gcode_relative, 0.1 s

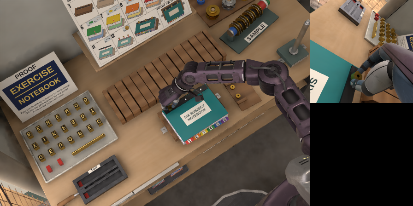R 580 -28 90, 0 -1 -100, 31 95 -1, 5, tips 14 27 104, 13 52 105, 5 38 53, -9 36 47, -18 35 43. Base. Camera 140 264 1413, 34 -18 -92, -64 -76 -9

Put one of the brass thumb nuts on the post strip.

G91 G1 X0.0 Y0.0 Z0.0 A0.0 B0.0 C0.0 S0.0
